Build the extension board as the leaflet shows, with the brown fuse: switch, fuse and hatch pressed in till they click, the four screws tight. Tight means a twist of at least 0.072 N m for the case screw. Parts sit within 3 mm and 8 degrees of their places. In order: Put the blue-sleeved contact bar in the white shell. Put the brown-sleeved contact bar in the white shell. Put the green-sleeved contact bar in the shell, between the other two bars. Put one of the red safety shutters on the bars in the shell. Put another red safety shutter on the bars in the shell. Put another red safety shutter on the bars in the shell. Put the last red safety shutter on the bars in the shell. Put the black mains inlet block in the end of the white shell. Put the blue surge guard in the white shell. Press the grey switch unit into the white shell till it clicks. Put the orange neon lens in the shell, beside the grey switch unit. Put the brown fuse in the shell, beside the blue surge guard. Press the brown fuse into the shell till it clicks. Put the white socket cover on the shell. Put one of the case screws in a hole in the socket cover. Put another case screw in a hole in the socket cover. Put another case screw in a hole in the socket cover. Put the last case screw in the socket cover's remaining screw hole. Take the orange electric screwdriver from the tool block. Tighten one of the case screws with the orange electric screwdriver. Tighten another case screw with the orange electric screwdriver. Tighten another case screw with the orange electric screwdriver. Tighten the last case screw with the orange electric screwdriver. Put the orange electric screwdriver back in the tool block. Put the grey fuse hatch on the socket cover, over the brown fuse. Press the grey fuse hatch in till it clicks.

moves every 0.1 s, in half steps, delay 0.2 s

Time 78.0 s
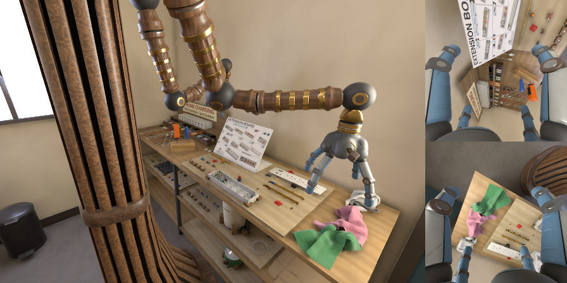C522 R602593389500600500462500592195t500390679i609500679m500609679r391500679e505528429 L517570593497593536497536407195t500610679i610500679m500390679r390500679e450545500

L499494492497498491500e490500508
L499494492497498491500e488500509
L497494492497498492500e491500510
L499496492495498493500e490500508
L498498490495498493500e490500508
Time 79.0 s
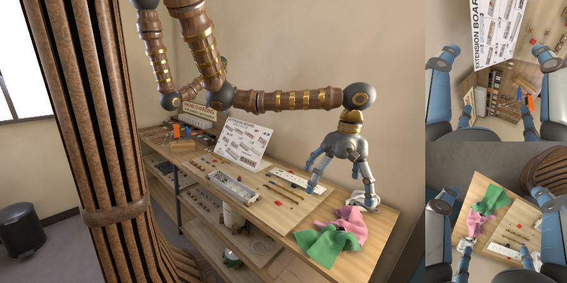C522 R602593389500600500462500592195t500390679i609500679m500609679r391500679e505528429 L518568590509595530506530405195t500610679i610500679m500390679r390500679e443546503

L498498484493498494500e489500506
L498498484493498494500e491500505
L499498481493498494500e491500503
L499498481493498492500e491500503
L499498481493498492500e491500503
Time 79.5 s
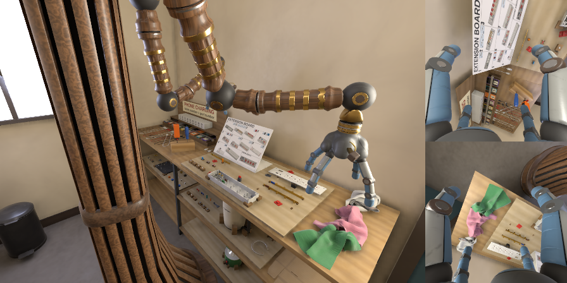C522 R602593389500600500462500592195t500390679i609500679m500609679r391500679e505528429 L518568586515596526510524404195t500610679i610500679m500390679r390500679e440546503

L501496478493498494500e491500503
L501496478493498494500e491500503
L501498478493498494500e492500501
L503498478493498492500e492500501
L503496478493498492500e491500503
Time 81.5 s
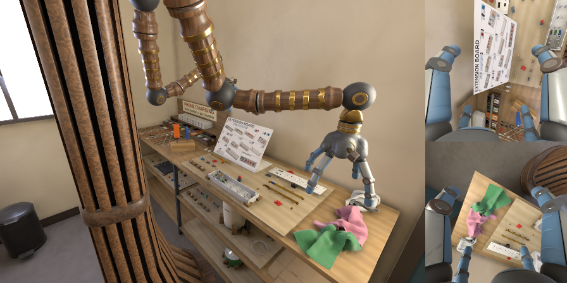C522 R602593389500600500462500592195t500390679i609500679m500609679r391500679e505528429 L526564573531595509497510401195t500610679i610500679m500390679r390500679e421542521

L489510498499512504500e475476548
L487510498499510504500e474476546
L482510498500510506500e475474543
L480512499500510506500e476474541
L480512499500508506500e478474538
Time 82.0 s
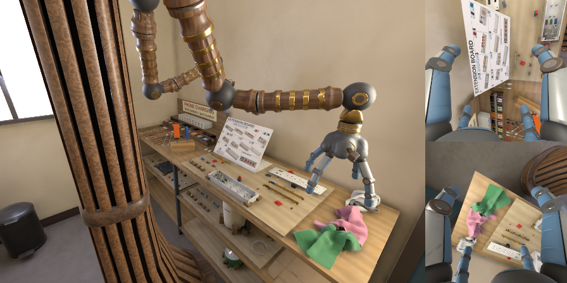C522 R602593389500600500462500592195t500390679i609500679m500609679r391500679e506528429 L524567573527596507486512402195t500610679i610500679m500390679r390500679e413536533

L478514497500508506500e480474537
L475514496499508509500e481474535
L473514497498506507500e482474532
L474512499498506507500e481474530
L474514499498506507500e485476529
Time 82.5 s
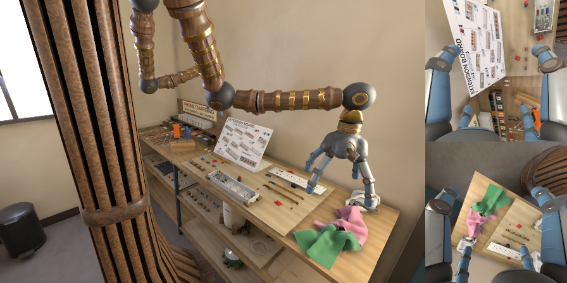C522 R602593389500600500462500592195t500390679i609500679m500609679r391500679e506528429 L518571573521598506477511403195t500610679i610500679m500390679r390500679e406529542

L473514497498504507500e484476527
L471514498498504507500e486476524
L470512500498504507500e487476524
L472512500498504507500e487478522
L471512498498504507500e489478521
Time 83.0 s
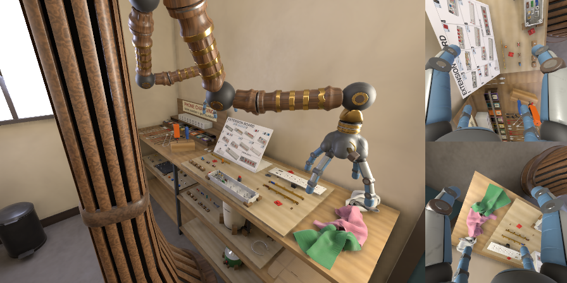C522 R602593389500600500462500592195t500390679i609500679m500609679r391500679e506528429 L511575573514599504472508404195t500610679i610500679m500390679r390500679e400522549

L471510498498502507500e490480519
L474508499498502507500e492482518
L476508498498502507500e492482518
L476508498498502505500e493482515
L477508500499502504500e492484514
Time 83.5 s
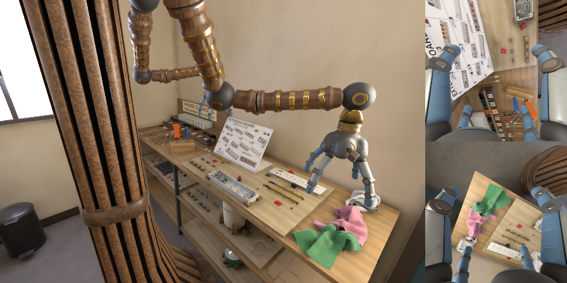C522 R602593389500600500462500592195t500390679i609500679m500609679r391500679e506528429 L503579574508600502469505405195t500610679i610500679m500390679r390500679e395516554

L478506499499502504500e494486513
L480504497498500505500e496486512
L482504498e497488510
L484504497499500503500e496490508
L485504499499502504500e498492507
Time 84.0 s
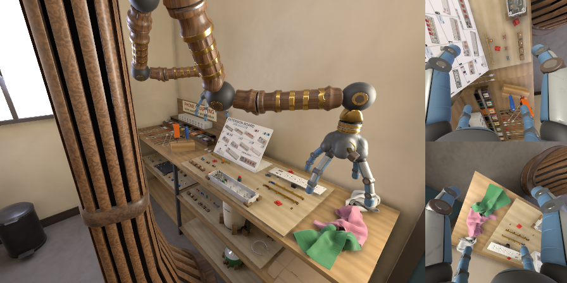C522 R602593389500600500462500592195t500390679i609500679m500609679r391500679e506528429 L497581574503600501467502405195t500610679i610500679m500390679r390500679e392512557

L487502498e501492508
L489502498e500494506
L490500497e499496504
Le504496505
L497498497501500502500
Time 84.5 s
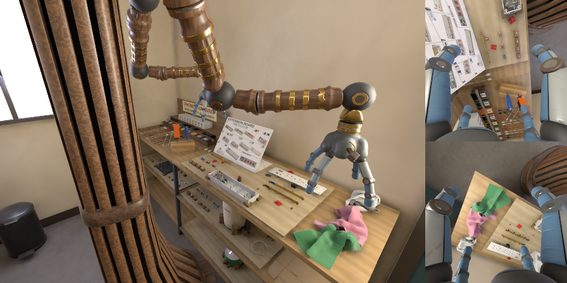C522 R602593389500600500462500592195t500390679i609500679m500609679r391500679e506528429 L494583574501600500467500406195t500610679i610500679m500390679r390500679e390510558

hold
hold
hold
hold
L496498495
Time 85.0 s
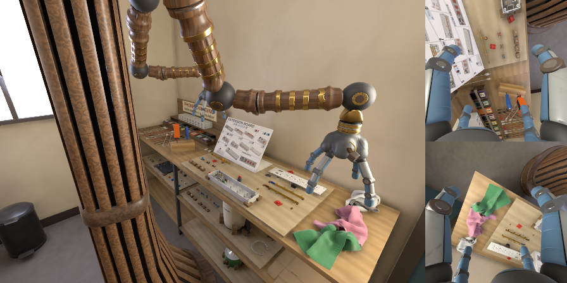C522 R602593389500600500462500592195t500390679i609500679m500609679r391500679e506528429 L493583574500600500467500406195t500610679i610500679m500390679r390500679e390509559

L495496493
L498496494
hold
hold
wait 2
R500498494502500499500
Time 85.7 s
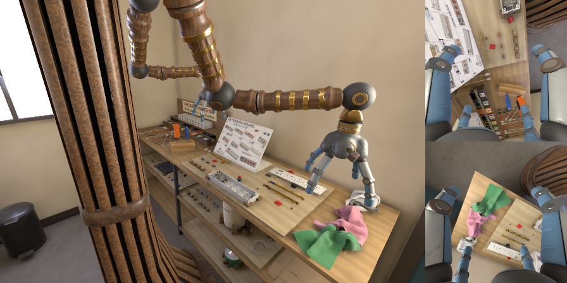C522 R602593389500600500462500592195t500390679i609500679m500609679r391500679e506528429 L493583574500600500467500406195t500610679i610500679m500390679r390500679e390509558

R500498489
R500500487502500499500
R501500485503500497500
R502500482503500497500e502506487
R501500478505500496500e504508482
R502500476e506508481
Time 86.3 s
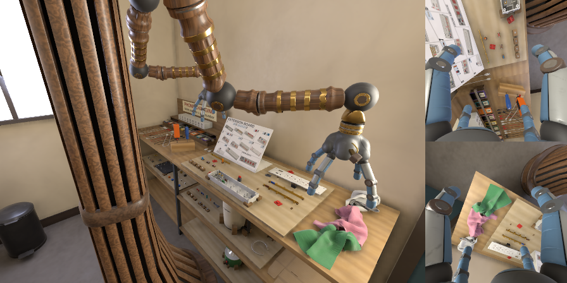C522 R602593387501600501462499592195t500390679i609500679m500609679r391500679e506529428 L493583574500600500467500406195t500610679i610500679m500390679r390500679e390509558

R502498471505498496500e508508482
R502498470507498495500e508508480
R503498467507500495500e506510476
R504496464506500493500e506510475
R503496461508498493500e505512473
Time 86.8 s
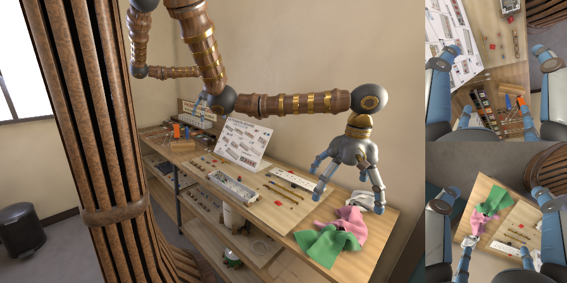C522 R603593381504600506461496592195t500390679i609500679m500609679r391500679e507531422 L493583574500600500467500406195t500610679i610500679m500390679r390500679e390509558

R499496458508498493500e506512470
R499494456508498493500e504514469
R501492455507498491500e503514467
R499492451507496491500e501514463
R497490450509496490500e501514461
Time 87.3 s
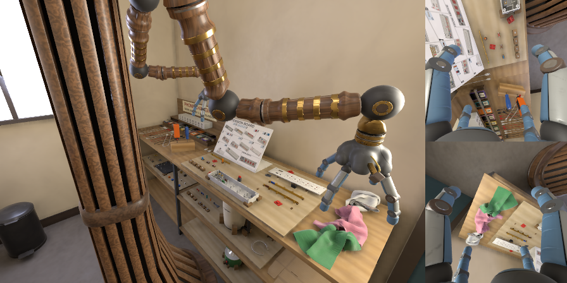C522 R604592371510599512459493591195t500390679i609500679m500609679r391500679e508535414 L493583574500600500467500406195t500610679i610500679m500390679r390500679e390509558

R493490447509496488500e498514460
R493488445508496486500e496514459
R490486444508494486500e495514457
R488482443508494486500e494516453
R485480442508494486500e491514452
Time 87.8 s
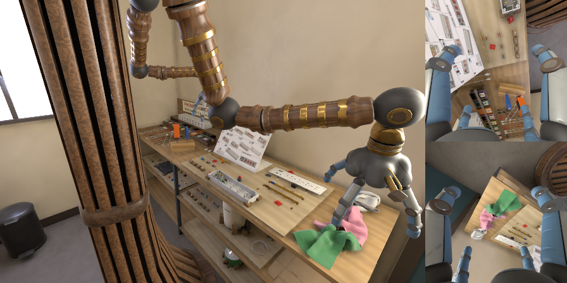C522 R604589358519596520455490589195t500390679i609500679m500609679r391500679e508539403 L493583574500600500467500406195t500610679i610500679m500390679r390500679e390509558

R480480439507492485500e489514453
R476478441507490485500e485514452
R474476441507490485500e482514451
R473476444506490483500e478512451
R475480454505488485500e474512452
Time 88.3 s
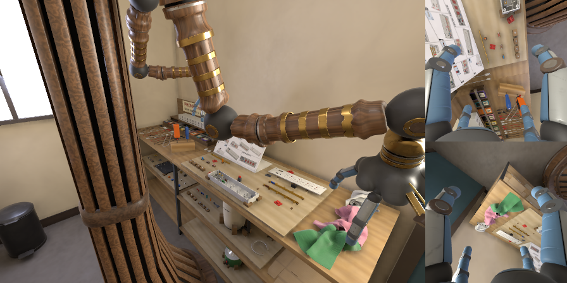C522 R600583343529592528447491584195t500390679i609500679m500609679r391500679e504543390 L493583574500600500467500406195t500610679i610500679m500390679r390500679e390509558

R487494475502490493500e476510458
R502512499498492501500e480506469
R512520521497490503500e484504478
R520514542499488503500e487504483
R528500566502486499500e493502492
